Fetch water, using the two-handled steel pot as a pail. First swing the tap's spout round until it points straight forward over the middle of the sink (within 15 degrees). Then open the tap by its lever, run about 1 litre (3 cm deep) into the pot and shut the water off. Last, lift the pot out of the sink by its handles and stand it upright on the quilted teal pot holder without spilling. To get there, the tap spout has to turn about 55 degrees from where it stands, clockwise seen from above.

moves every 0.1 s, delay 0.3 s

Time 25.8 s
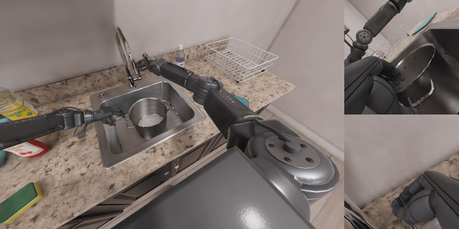C552 R446594415408538509510500599000t513535603i519541605m505541604r490547602l476540592e534573331 L432621332536591523423542452050t512492605i517430605m504429605r490429602l477427592e391548253

R503498497t507535476i497475485
L501499499
R504498496501499501500
R505499494502497501500
R506499491505493501500
R509500488508489500500
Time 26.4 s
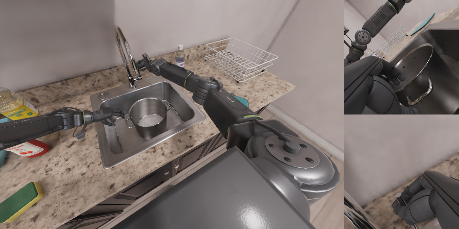C552 R446593415408538509510500599000t512536602i518541605m504540604r489548602l477540592e534573331 L431621332535591523423542452050t512492605i517430605m504429605r490429602l477427592e391549253

R510501485512486500500
R512502483515484500500
R513503483517483500500r502489495
R513504483518482500500
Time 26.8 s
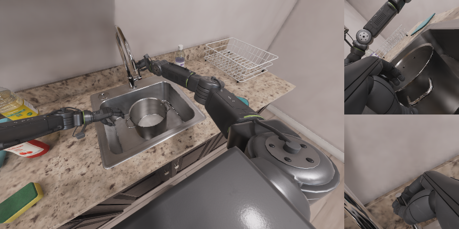C552 R446593414407537505504496600000t513537602i518541605m504540604r489548602l477540592e536573331 L431621332535591522423542452050t512492605i517430605m504429605r490429602l477427592e391548252

R513505483518483500500
R514507484518483499500t507533477
R513508484518484499500
R513508485518485498500i497476486m500489493r502486494
